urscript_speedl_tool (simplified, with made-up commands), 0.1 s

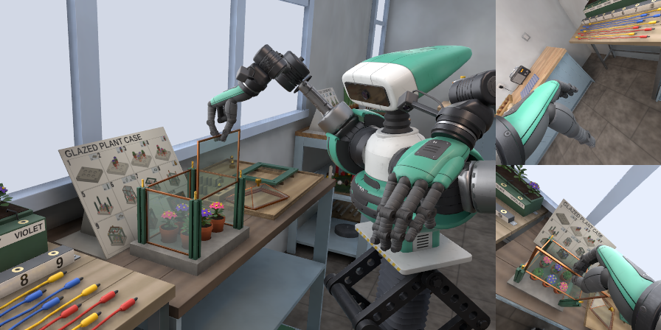R -57 231 1109, -5 100 3, -90 -6 43, 0, tips 14 40 124, 23 54 125, 7 53 125, -10 43 56, -22 42 51. L 239 248 600, 0 100 -1, 81 0 58, 96, tips 15 12 123, 21 -106 124, 4 -106 125, -13 -107 122, -28 -104 102. Base. Camera 550, 1 26 96, 100 -5 0

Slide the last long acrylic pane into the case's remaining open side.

right: speedl(in_tool([0.000, -0.007, 0.099, 0.00, 0.00, 0.00]), a=5)
right: rq_move(255)
right: set_thumb([0.000, 0.000, 0.000])
right: set_index([0.000, 0.000, 0.000])
right: set_middle([0.000, 0.000, 0.000])
right: set_ring([0.000, 0.000, 0.000])
right: set_little([0.000, 0.000, 0.000])
left: speedl(in_tool([0.000, 0.000, 0.000, 0.00, 0.00, 0.00]), a=5)
left: rq_move(0)
left: set_thumb([0.000, 0.000, 0.000])
left: set_index([0.000, 0.000, 0.000])
left: set_middle([0.000, 0.000, 0.000])
left: set_ring([0.000, 0.000, 0.000])
left: set_little([0.000, 0.000, 0.000])
set_base([0.000, 0.000, 0.00])
